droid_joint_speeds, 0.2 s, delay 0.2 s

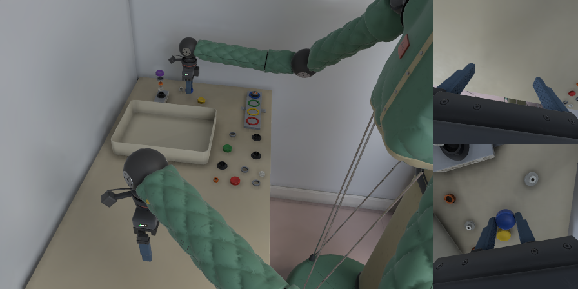R joints 26 34 -9 68 35 -92 -5, 803 -605 853, -1 0 -100, 0 -100 0, 35. L joints 47 57 -54 108 68 -94 43, 716 368 1075, 0 0 -100, 0 -100 0, 110. Torso joints 916. Base. Camera 542 867 1803, 6 -75 -65, -99 -12 4

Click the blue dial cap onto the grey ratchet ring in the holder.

[-0.45, 0.18, 0.22, 0.48, 0.16, -0.14, 0.09, 0.81, 0.00, -0.01, 0.00, -0.01, 0.00, 0.00, -0.01, 0.00, 0.000, 0.000, 0.000, 0.00]
